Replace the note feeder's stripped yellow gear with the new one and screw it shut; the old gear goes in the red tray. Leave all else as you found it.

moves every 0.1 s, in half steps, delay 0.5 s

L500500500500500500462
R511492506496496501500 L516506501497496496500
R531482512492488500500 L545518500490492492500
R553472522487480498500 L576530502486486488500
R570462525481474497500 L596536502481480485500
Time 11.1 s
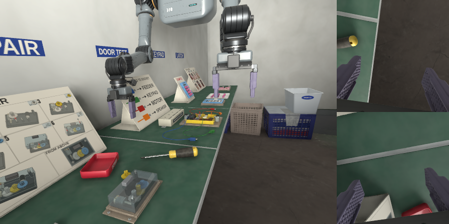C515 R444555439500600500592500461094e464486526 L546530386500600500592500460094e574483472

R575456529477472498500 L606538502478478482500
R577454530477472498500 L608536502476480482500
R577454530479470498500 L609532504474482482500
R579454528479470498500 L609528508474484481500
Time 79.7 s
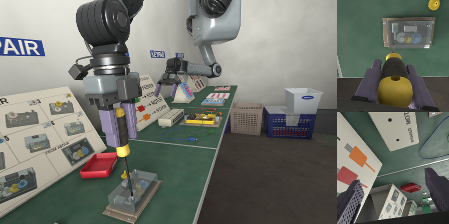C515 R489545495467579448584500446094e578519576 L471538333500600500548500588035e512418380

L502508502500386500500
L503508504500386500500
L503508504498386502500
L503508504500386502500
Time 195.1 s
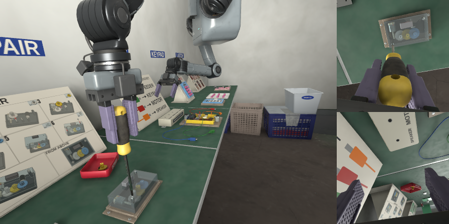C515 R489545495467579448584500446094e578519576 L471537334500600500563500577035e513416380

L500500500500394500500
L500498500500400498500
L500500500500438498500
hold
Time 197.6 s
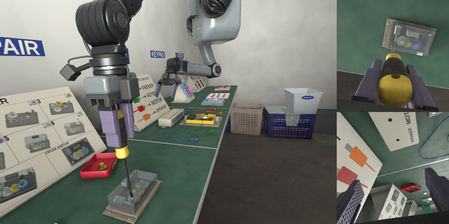C515 R489545495467579448584500446094e578519576 L470538334499600501546499589035e513419379

L504508497496498499500
L504506497496486499500
L504500497498474500500
L507482497498480502500
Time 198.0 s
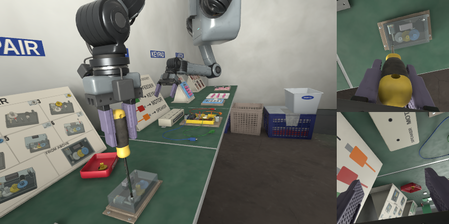C515 R489545495467579448584500446094e578519576 L470538334500600501574499568035e510418381

L510464498499486504500
L504470499501456504500
L502490500502418502500
L500500500502400500500
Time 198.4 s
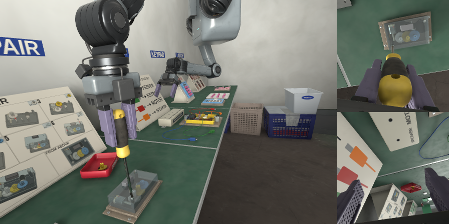C515 R488545496467579448584500446094e578519576 L470538334500600501569499573035e510418381

L500500498502398500500
L500498498502398500500
L502498502502400502500
L510490510505408507500
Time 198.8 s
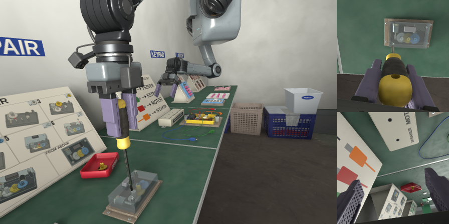C515 R489545495467579448584500446094e578519576 L472533334497600500545501589035e515413380

L518480521507416513500
L522482530507424517500e591488477
L523492536510436520500e577476489
L524498540510442522500e563468498
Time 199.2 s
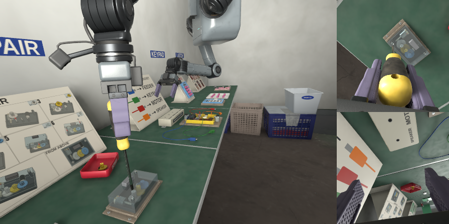C515 R489545495467579448584500446094e578519576 L472533333497600500468499595035e521416376

L526500542514438522500e550460507
L532500551522424528500e555460510
L537504558531412533500e569472507
L540510562539410535500e568490503
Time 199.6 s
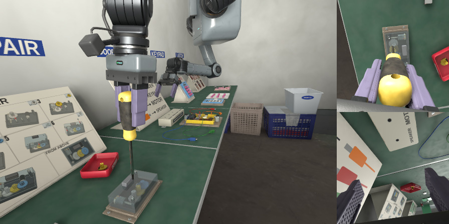C515 R489545495467579448584500446094e578519576 L476530339486599500420489558035e537416370

L540518562545412534500
L537524558551416533500
L535530556555420534500
L533536555562424535500
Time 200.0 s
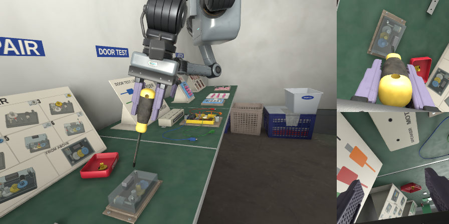C515 R488545495467579448584500446094e578519576 L482530349466594500406466507035e550408371

L531544555566428534500
L528548552569432534500
L526552550566444534500
L521556549539470535500
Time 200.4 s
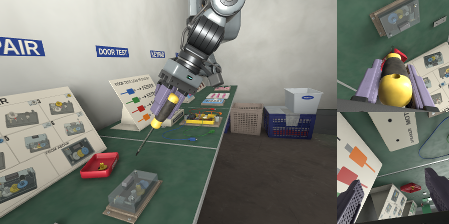C515 R489545495467579448584500446094e578519576 L490534363442581501437456436035e563409371

L520558549511492537500
L518560550499500537500
L513556548498500535500e486650531
L509544537499500527500e521614535
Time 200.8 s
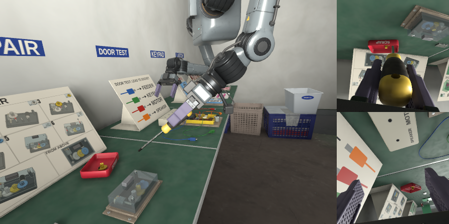C515 R489545495467579448584500446094e578519576 L497544374422563501490490401035e565424367

L508536523499500518500e545580532
L505530515499500516500e547562532
L505532515499498516500e546564538
L503540516499498518500e546574550
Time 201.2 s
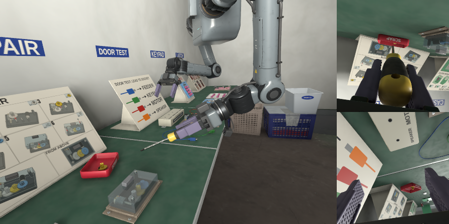C515 R489545495467579448584500446094e578519576 L501557386408540502498500400035e557456367

L504548511501500518500e544580561
L503550506501500516500e535578569
L502544500500498512516e524566565
L502524498e513536538
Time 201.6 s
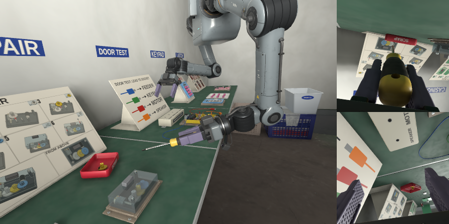C515 R489545495467579448584500446094e578519576 L502565391403525501499500400035e564476375

hold
hold
L500502500
hold
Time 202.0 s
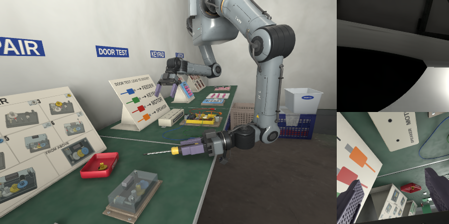C515 R489545495467579448584500446094e578519576 L503576393401512501499500400035e573493388

hold
hold
L504482497498500490500
L508464499498500478540e505416428
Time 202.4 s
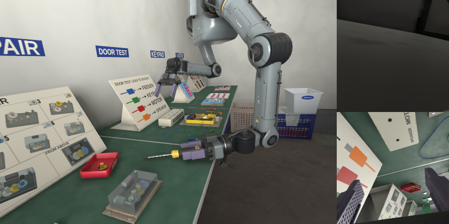C515 R489545495467579448584500446094e578519576 L504577393401510501499500400051e575498393

L515450493500500469540e505388418
L518446499502502465540e485378421
L519448504500502465540
L521450504500500467528
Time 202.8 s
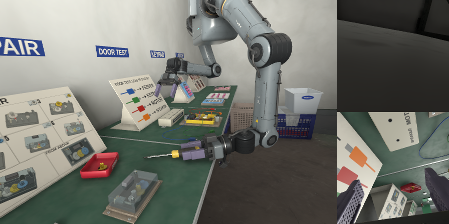C515 R489545496467579448584500446094e578519576 L504577393401512500500500400051e575498393

L525452501500500469500
L525454501500502469500
L524454499500502469500
L524456499500500469500
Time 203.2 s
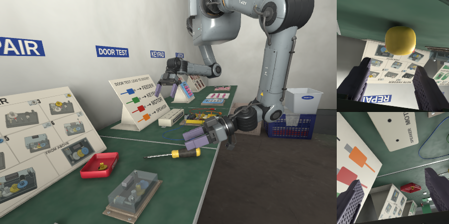C515 R489545495467579448584500446094e578519576 L507566392406535500500500400073e574475376

L520462500499500474500
L516472501500500480500
L508486500
L502496500500500498500
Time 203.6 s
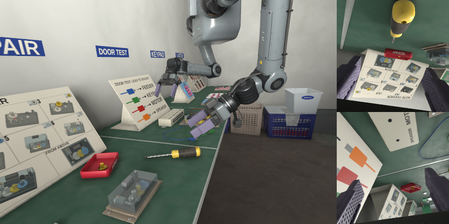C515 R489545495467579448584500446094e578519576 L513556393418557501499500400093e563452367

hold
hold
hold
hold
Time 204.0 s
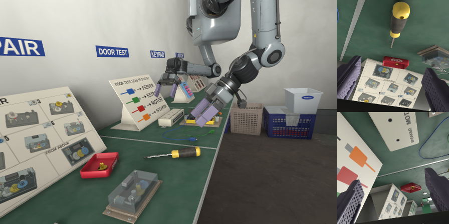C515 R489545495467579448584500446094e578519576 L517548393429571500499500400093e551434366

hold
hold
hold
hold
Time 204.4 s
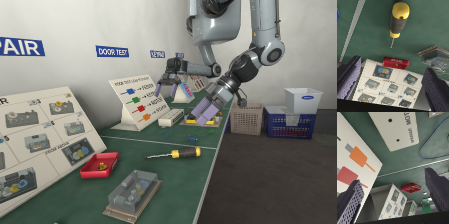C515 R489545495467579448584500446094e578519576 L517548393429571500499500400093e550433366

hold
hold
hold
hold
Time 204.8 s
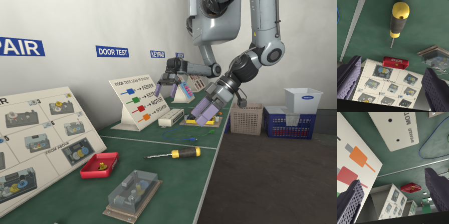C515 R489545495467579448584500446094e578519576 L517548393429571500499500400093e550433366

hold
hold
hold
hold
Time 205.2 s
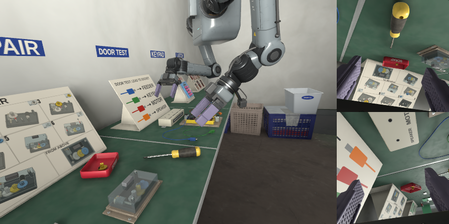C515 R489545495467579448584500446094e578519576 L517548393429571500499500400093e550433366

done
